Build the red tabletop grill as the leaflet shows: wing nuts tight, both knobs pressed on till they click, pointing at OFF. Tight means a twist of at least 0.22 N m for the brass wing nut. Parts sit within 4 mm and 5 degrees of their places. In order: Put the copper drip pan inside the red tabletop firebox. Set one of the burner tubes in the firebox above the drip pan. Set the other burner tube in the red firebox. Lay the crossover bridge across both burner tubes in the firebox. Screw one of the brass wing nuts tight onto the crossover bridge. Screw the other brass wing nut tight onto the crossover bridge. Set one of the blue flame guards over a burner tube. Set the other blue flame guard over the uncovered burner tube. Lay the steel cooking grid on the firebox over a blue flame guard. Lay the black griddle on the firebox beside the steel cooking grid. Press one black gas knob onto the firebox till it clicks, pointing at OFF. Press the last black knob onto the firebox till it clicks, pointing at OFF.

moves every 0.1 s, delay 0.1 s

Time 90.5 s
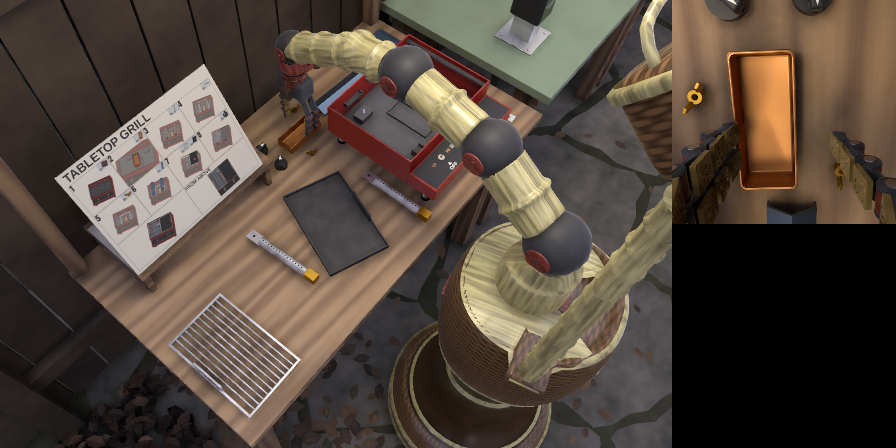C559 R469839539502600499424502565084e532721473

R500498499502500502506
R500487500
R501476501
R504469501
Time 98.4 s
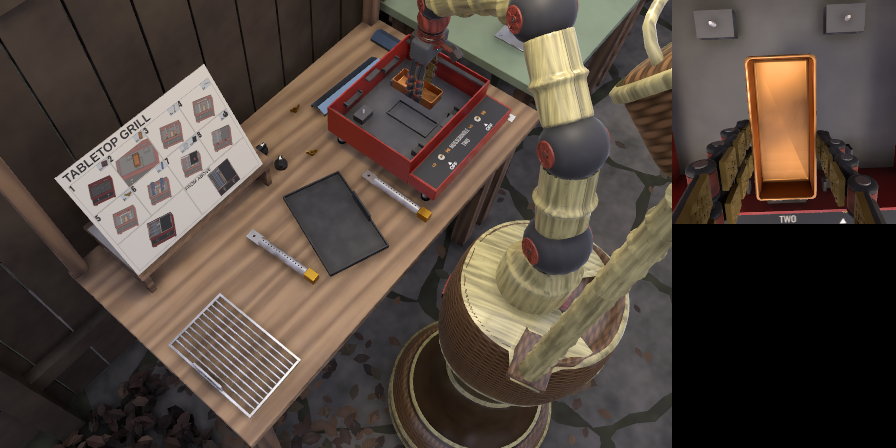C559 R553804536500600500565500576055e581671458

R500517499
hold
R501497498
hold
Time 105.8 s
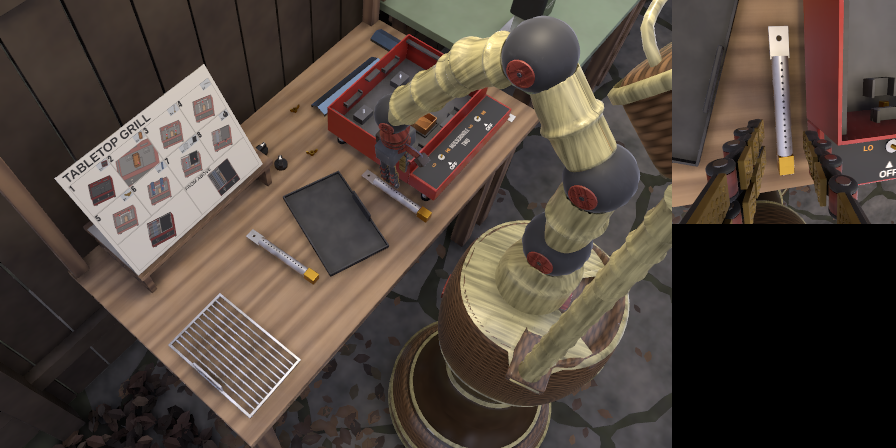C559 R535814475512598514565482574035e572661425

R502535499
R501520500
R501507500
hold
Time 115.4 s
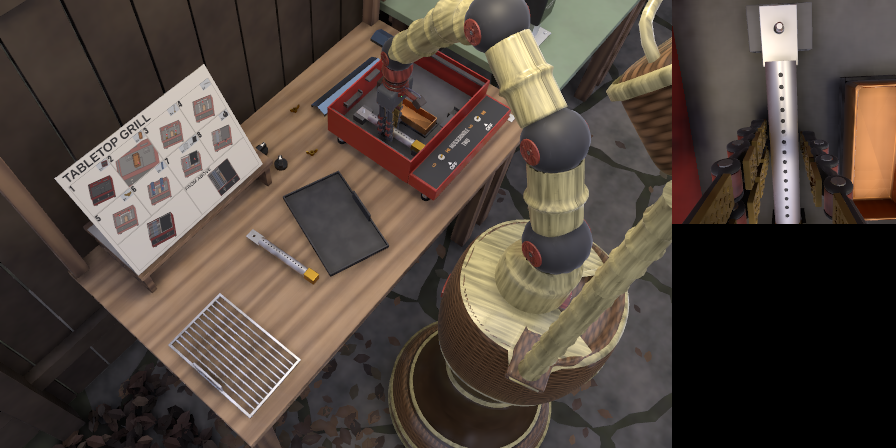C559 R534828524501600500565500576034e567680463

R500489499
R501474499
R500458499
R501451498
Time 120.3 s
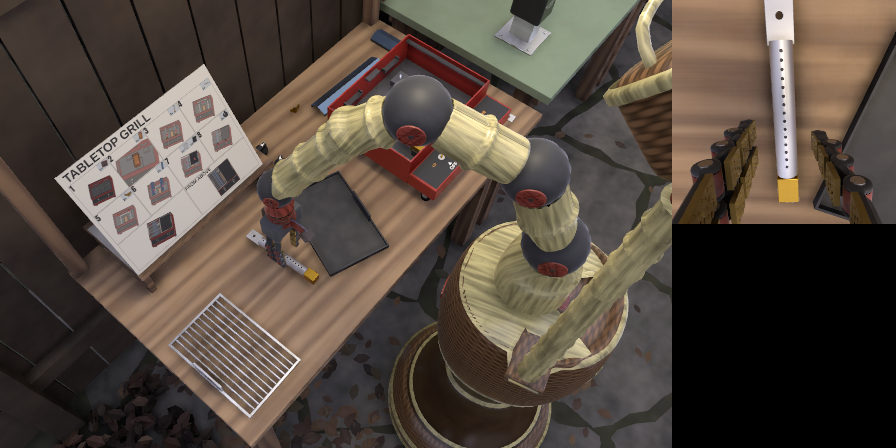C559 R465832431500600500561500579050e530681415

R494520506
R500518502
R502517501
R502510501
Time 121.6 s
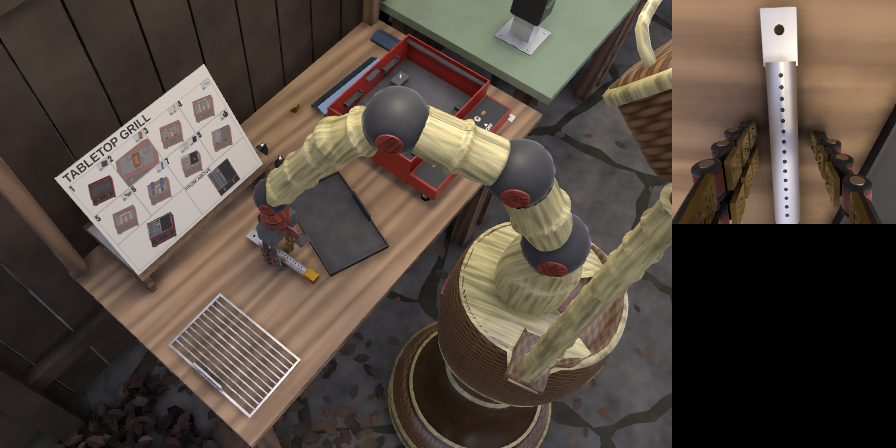C559 R462843434500600500560500580048e523690418

R501499500500500500460
R501498500500500500463
hold
R501498501
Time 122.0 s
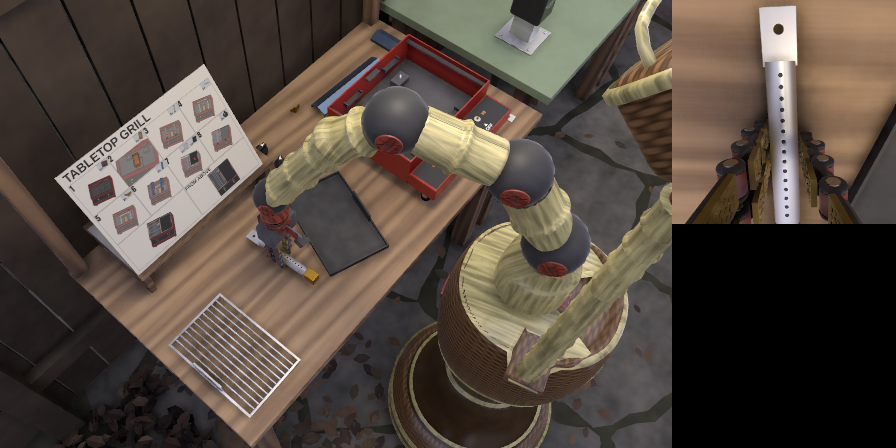C559 R462843434500600500560500580025e523690418

hold
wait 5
R502497500
hold
hold
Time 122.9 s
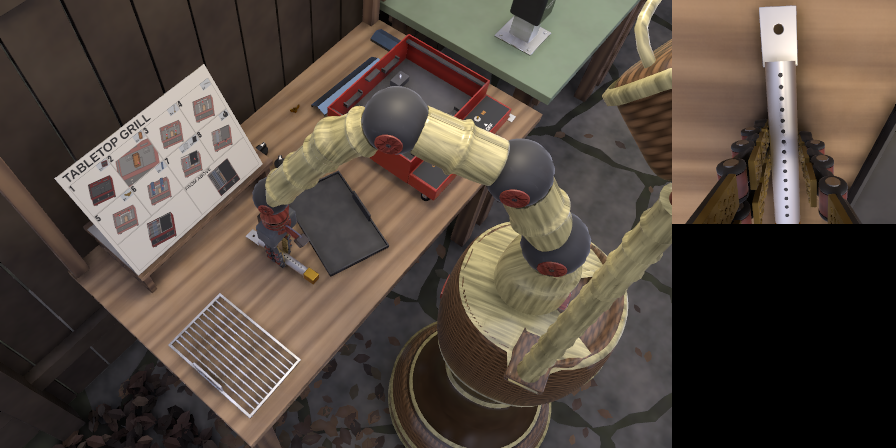C559 R462843434500600500560500580024e523690418

hold
R501484501
R502470502
R508460510
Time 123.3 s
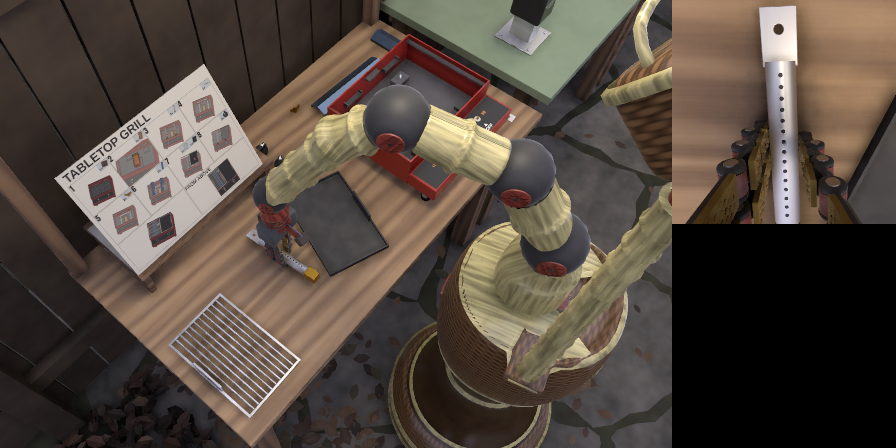C559 R462838435500600500560500580024e526686418

R518463520
R527468532
R532472539500501500500
R535474542
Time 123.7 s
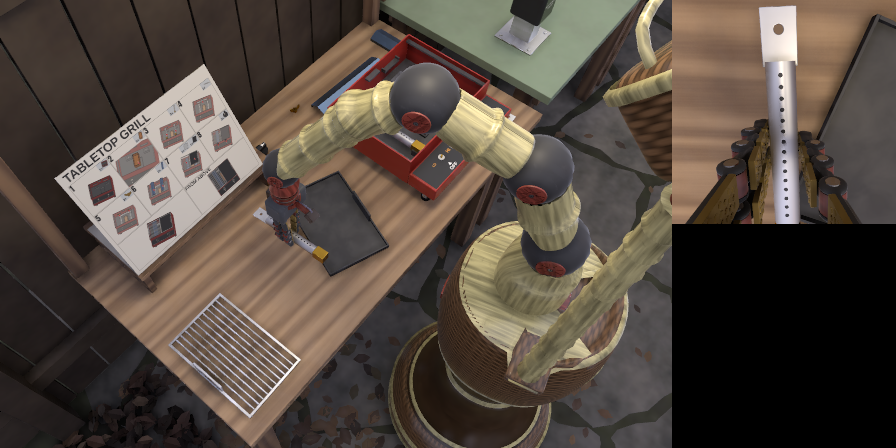C559 R471825446499600500560501580024e537677422

R536474543
R536474543
R535474543501501499500
R536474543
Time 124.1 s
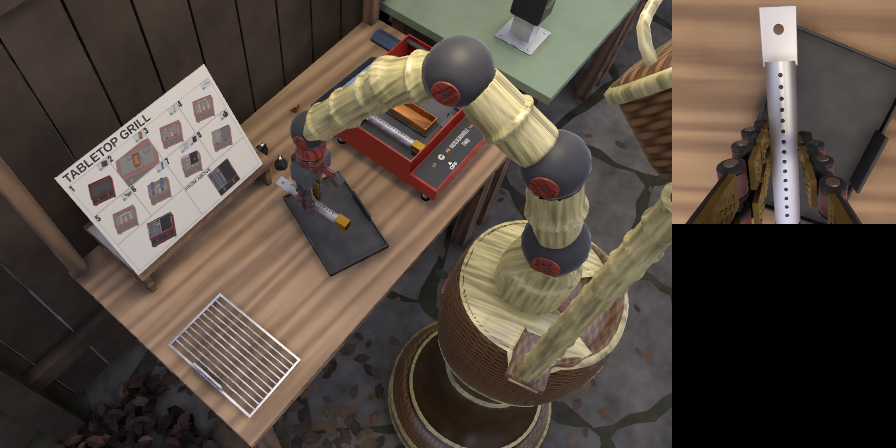C559 R485815463499600500561501579024e549669427

R536474543
R537475544500501499500
R537477544
R537479545
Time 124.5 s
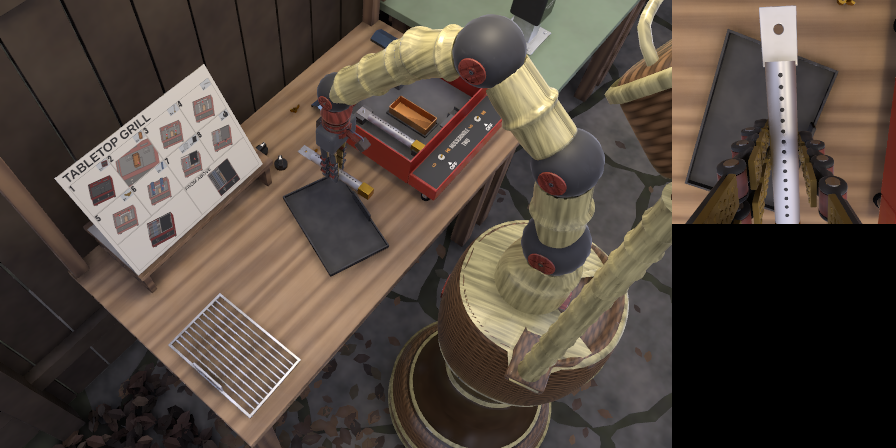C559 R498807478499600500562501578024e557665431

R537482545
R537484545501501499500
R537485546
R538487546
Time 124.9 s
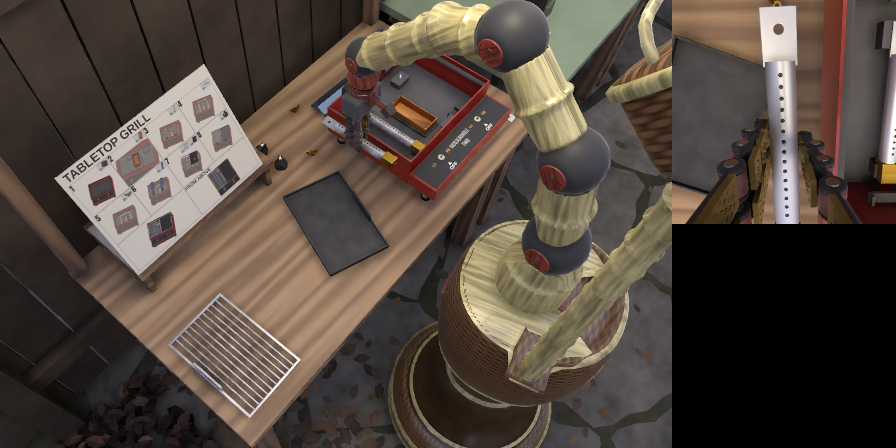C559 R512800496499600499563501578024e566663436

R538489546
R539492546501501499500
R539494546
R539496546
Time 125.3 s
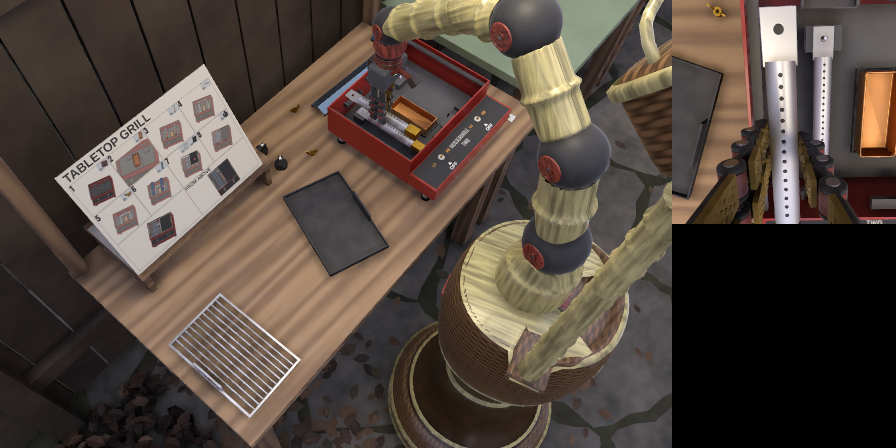C559 R528797515499600500563501577024e573664444

R538497546
R538498546501501499500
R538498545
R538498546
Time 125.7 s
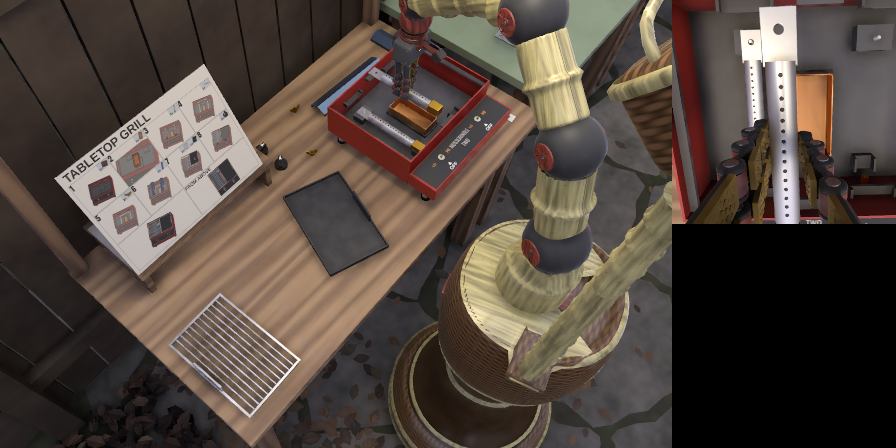C559 R543797534499600499564501577024e578667453

R538499545
R536505542501501500500
R532513537
R521527523
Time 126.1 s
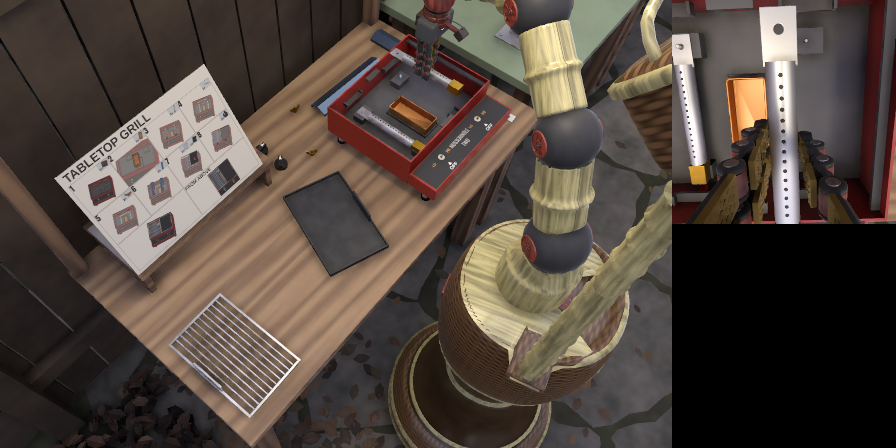C559 R559799554499600499565501576024e584675468

R509538509501500499500
R501542500
R498535498
R499521498
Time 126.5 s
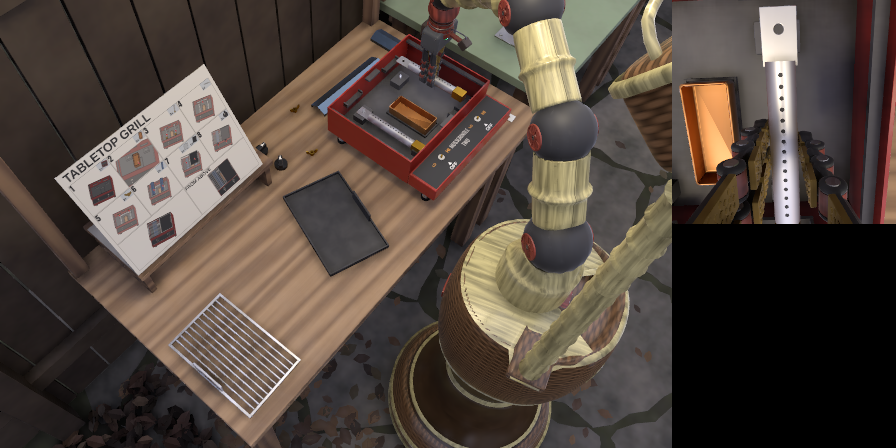C559 R562813557500600500565500576024e584682473

hold
hold
R501497498
hold
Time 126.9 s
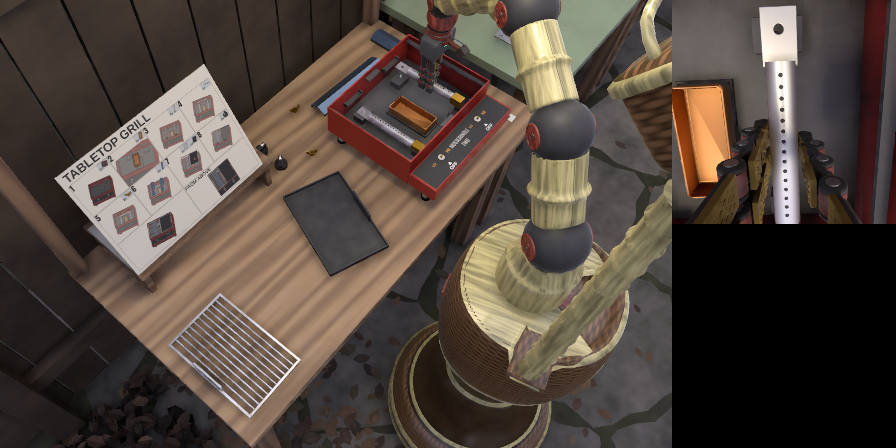C559 R562817557500600500565500576024e583685475

hold
hold
R499498498
R499498497
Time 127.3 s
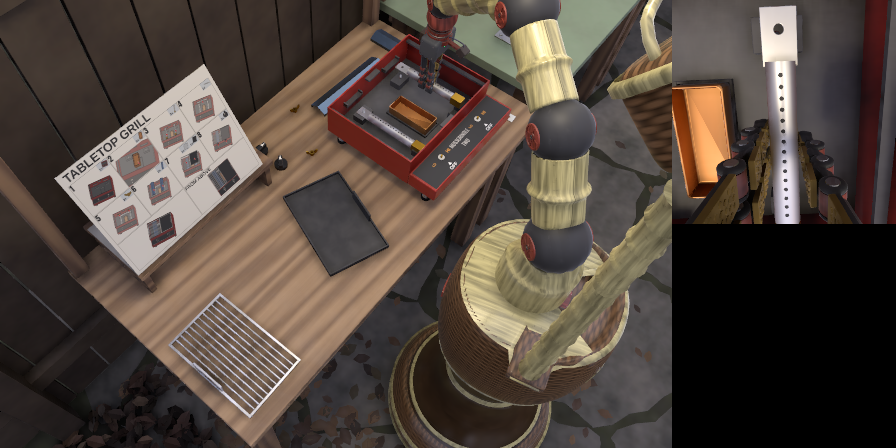C559 R561817557500600500565500576024e583685475

hold
hold
hold
R501507499
R500515499
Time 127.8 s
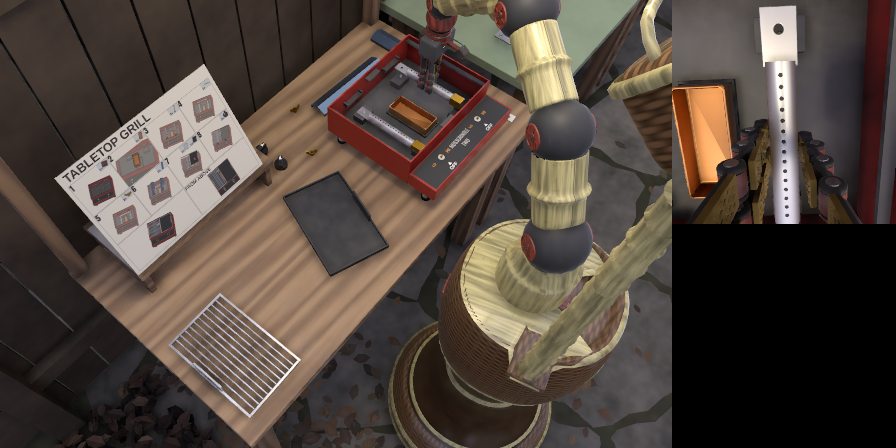C559 R561817556500600500565500576024e583685475

R500518498
R500514499
R501511498
R501510498
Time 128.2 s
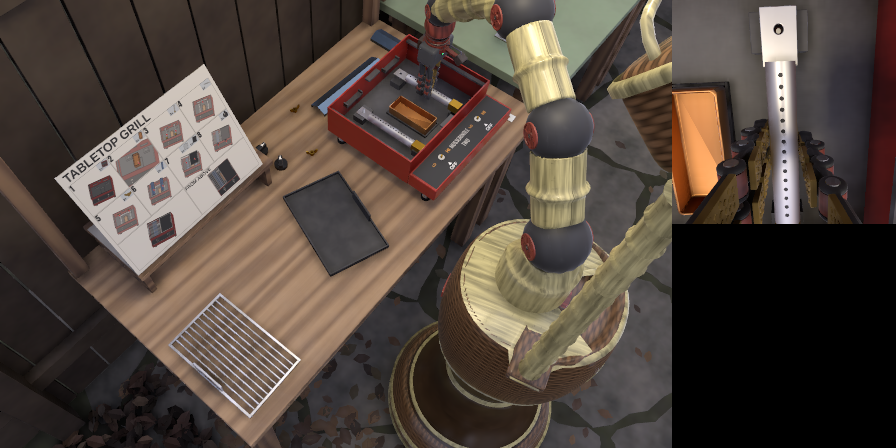C559 R561825557500600500565500576024e582689478

R501506498
hold
hold
R500498499500500500514
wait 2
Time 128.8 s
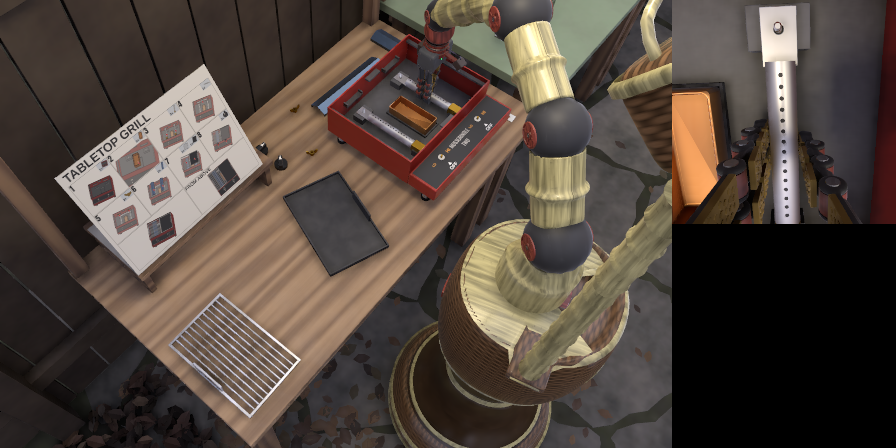C559 R561828556500600500565500576024e582690479

hold
hold
hold
R501496499
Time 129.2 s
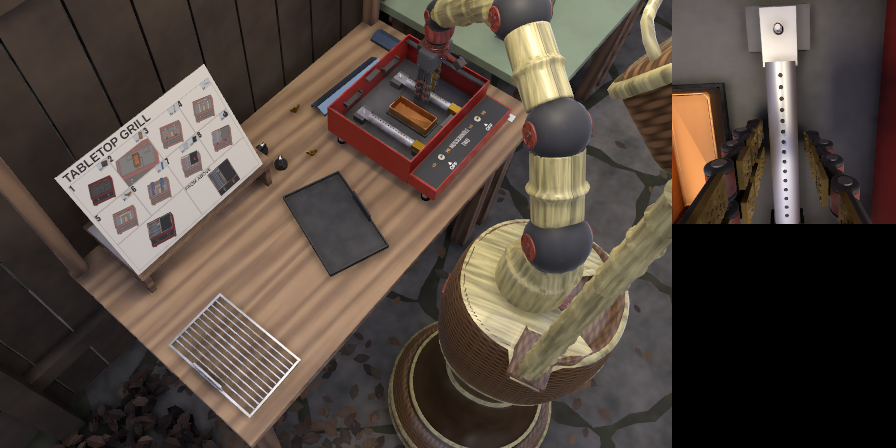C559 R561828556500600500565500576038e582690479

R501482499
R500466499
R500453498
R501450497
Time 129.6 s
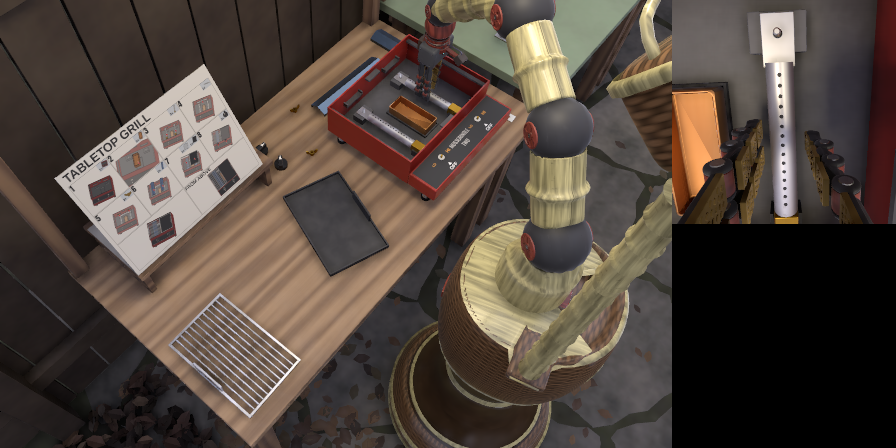C559 R561822557500600500565500576038e583687477

R501453499
R500461500
R500477499
hold
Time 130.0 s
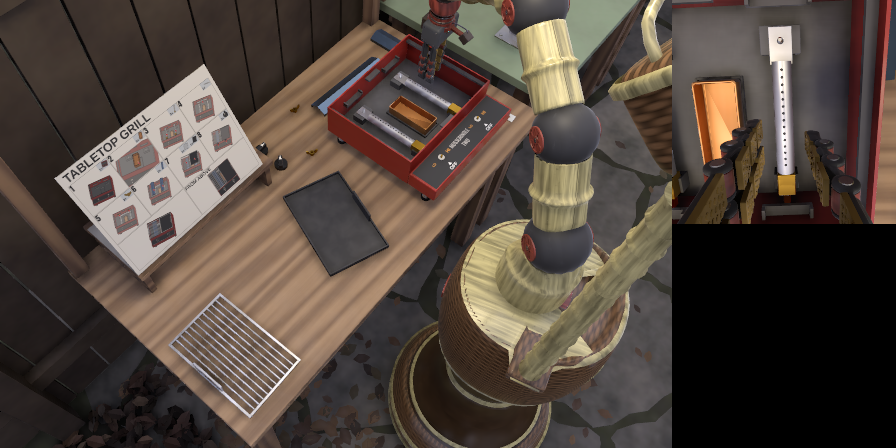C559 R561802556500600500565500576038e585678470

hold
hold
hold
hold
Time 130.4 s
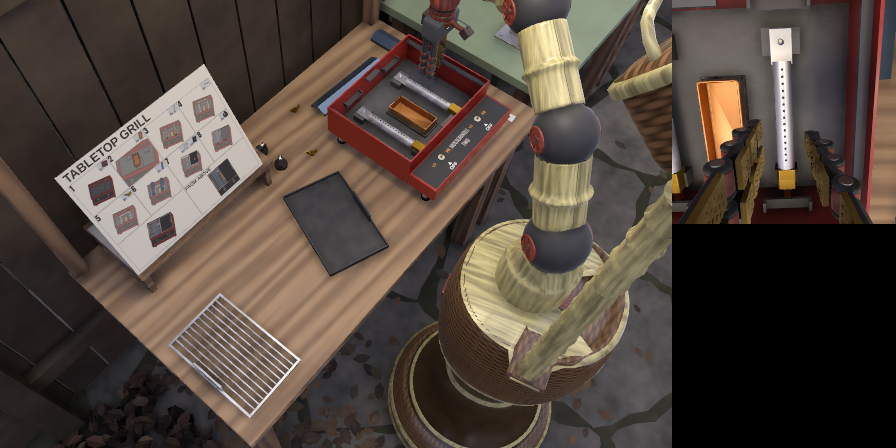C559 R561802556500600500565500576038e585678470

hold
R501497498
hold
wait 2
B500499500
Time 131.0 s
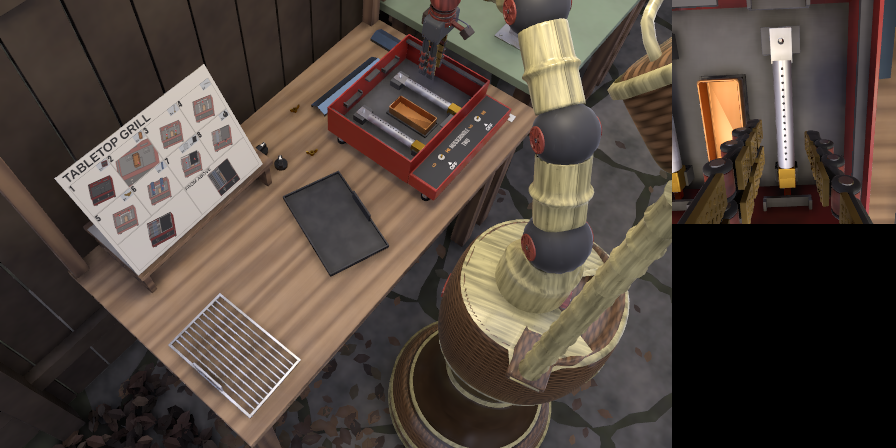C559 R561801556500600500565500576038e585677469

B498494500
B496483500
B493471500
B491462501
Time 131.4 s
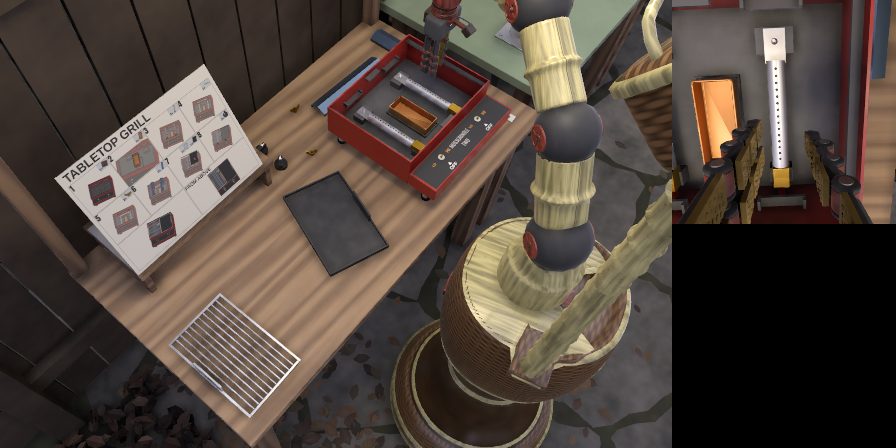C559 R564801559500600500565500576038e587678472

B490458501
B491458500
B492462500
B493471500
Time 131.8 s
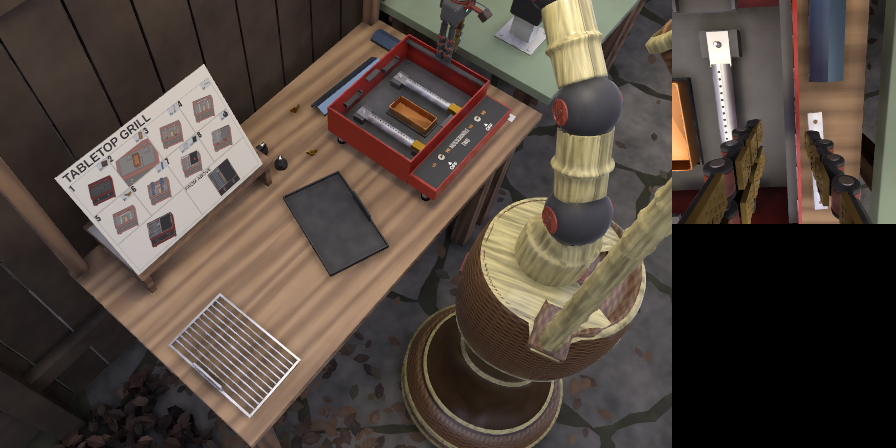C559 R575802573500600500565500576038e597678485

B496483500
hold
hold
hold
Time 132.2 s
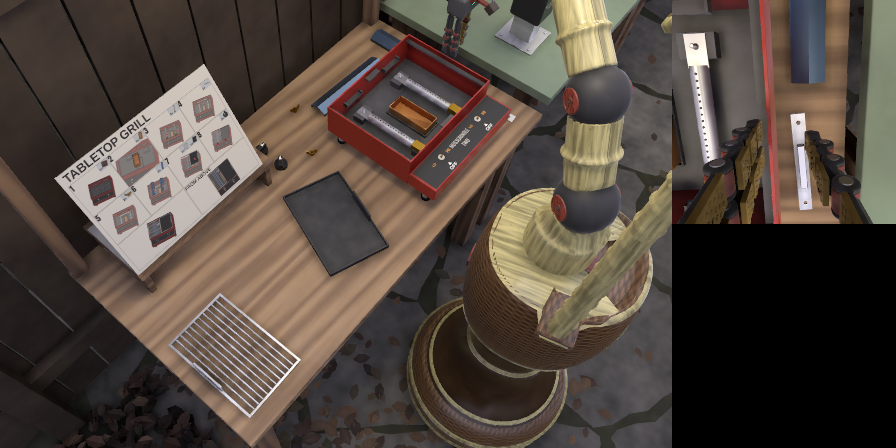C559 R578801577500600500565500576038e602677490

hold
hold
R511498511
R520499520499499501500
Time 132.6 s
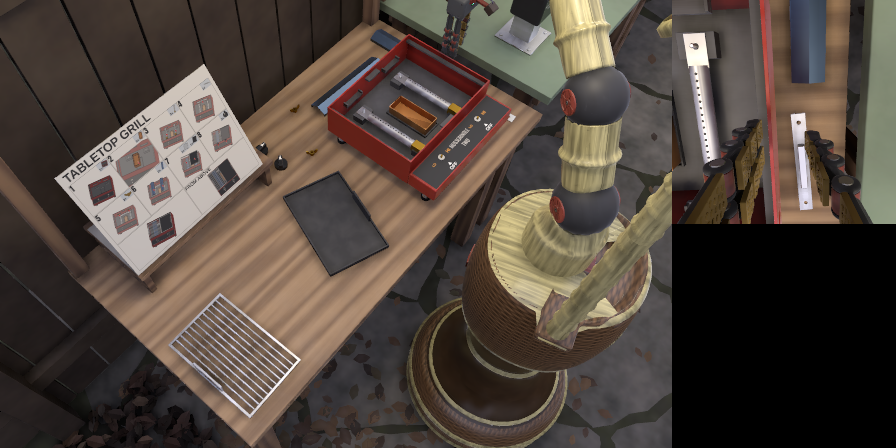C559 R579802578500600500565500576038e602677491

R531506522498498502500
R537516514498498502500
R536524496499498502500
R532529479499499501503
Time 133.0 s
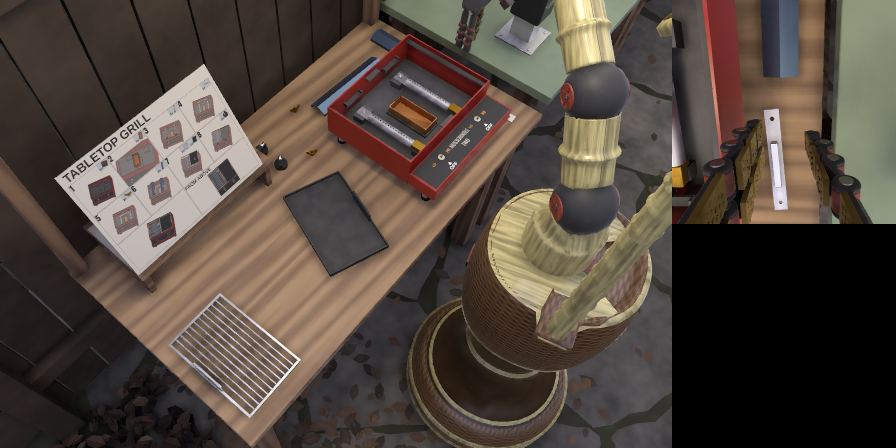C559 R593808585497600497562504578038e609683498

R529533469499499501503
R528533469499499501503
R528534470499498501500
R527534471498498501500
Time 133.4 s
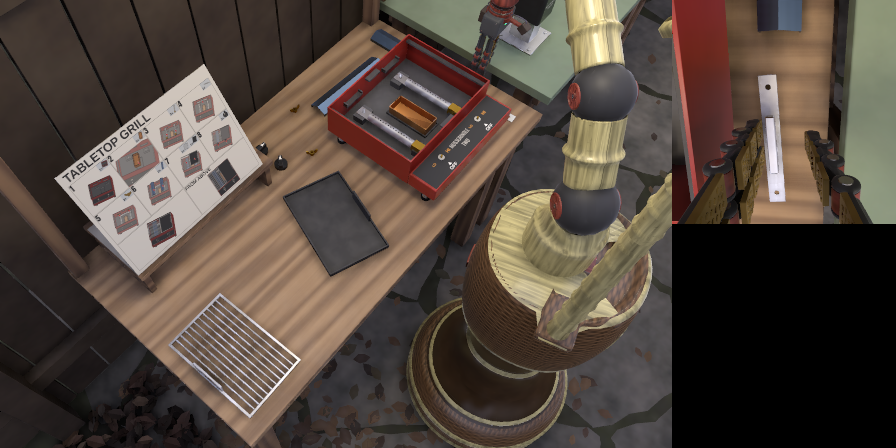C559 R603820574496600495561507579039e614684497

R524528475
R518521480499499501500
R510510488
hold
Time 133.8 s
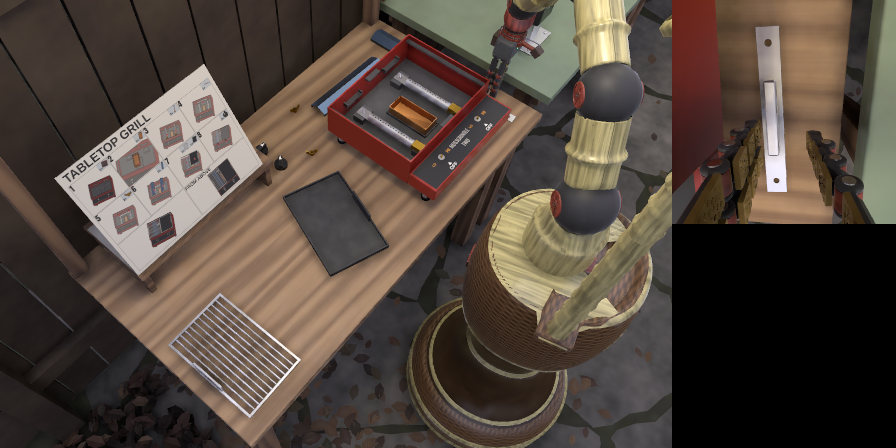C559 R612831565494600493560509580041e619686498

R500498498
hold
hold
R501498499
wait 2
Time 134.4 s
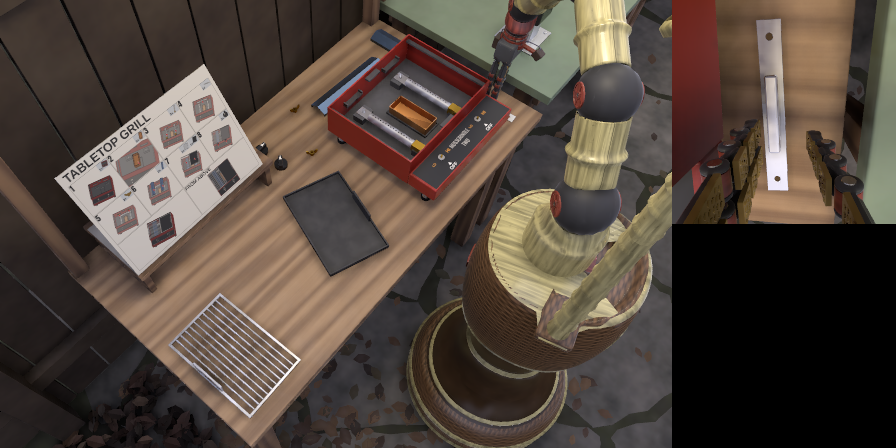C559 R612832565494600493560509580041e619686498

hold
R491505498
R484513498
R486518497
R495518499
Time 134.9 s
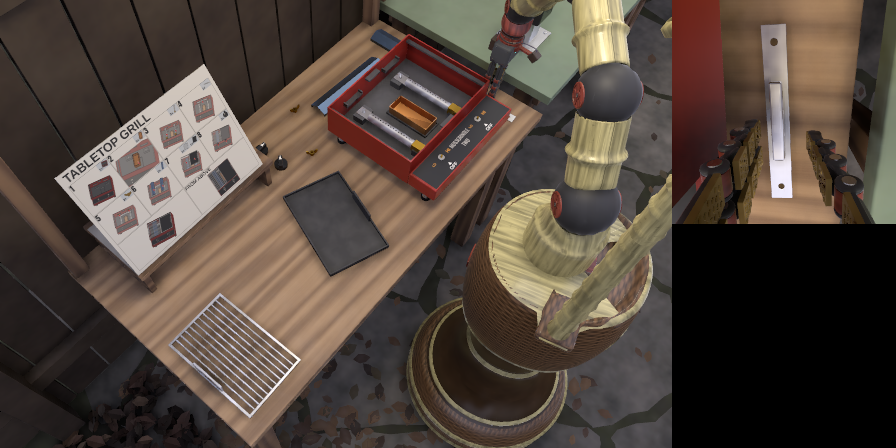C559 R609834565494600493560509580041e617688499

R500519498
R501517498
R500510499
hold
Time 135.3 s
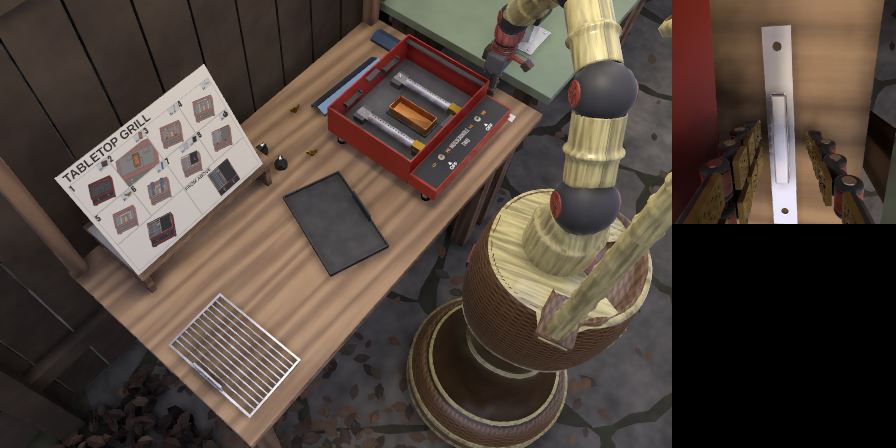C559 R608843564494600493560509580041e616693502

R500498499
hold
hold
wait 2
R501498500
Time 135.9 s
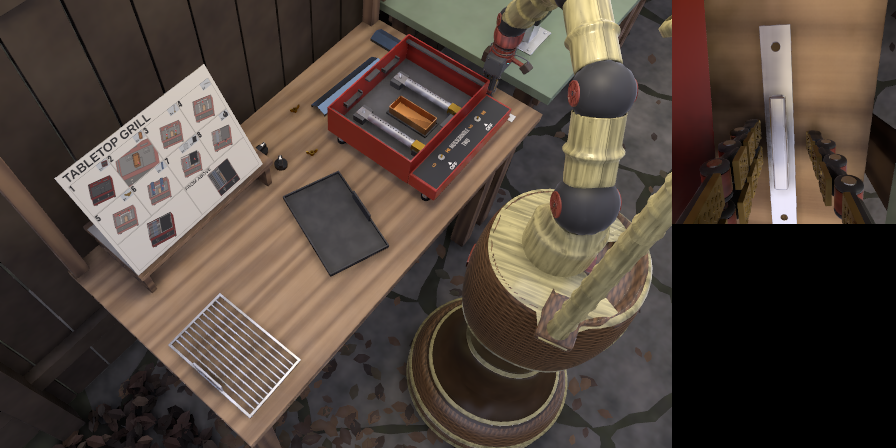C559 R607844565494600493560509580041e616694503

hold
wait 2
R500498498500500500460
hold
hold
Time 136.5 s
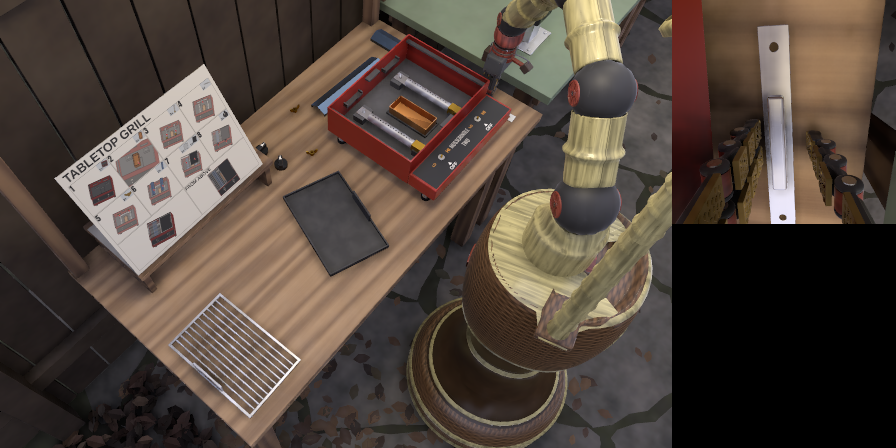C559 R608844565494600493560509580041e616694503

hold
hold
hold
hold
